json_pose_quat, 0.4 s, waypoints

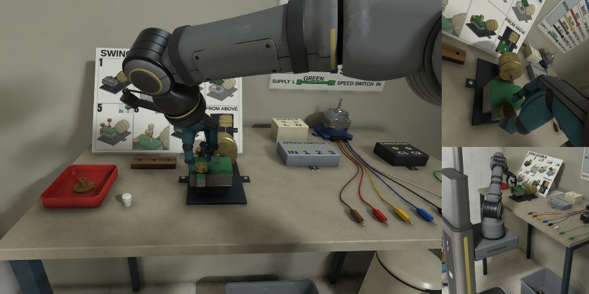R 395 320 949, 0 0 -100, 76 -65 0, 21, tips 12 16 104, 13 62 105, 5 36 62. Base. Camera -33 319 1179, 90 -8 -42, -7 -100 4
{"arm": {"position": [0.395, 0.320, 0.949], "rotation": [0.001, -0.907, -0.421, -0.002], "gripper": 0.021, "thumb": [0.012, 0.016, 0.104], "index": [0.013, 0.062, 0.105], "middle": [0.005, 0.036, 0.062]}, "base": [0.000, 0.000, 0.000]}

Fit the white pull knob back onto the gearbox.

{"arm": {"position": [0.394, 0.362, 0.945], "rotation": [0.083, -0.836, -0.536, -0.078], "gripper": 0.022, "thumb": [0.012, 0.016, 0.105]}, "base": [0.000, 0.000, -0.001]}
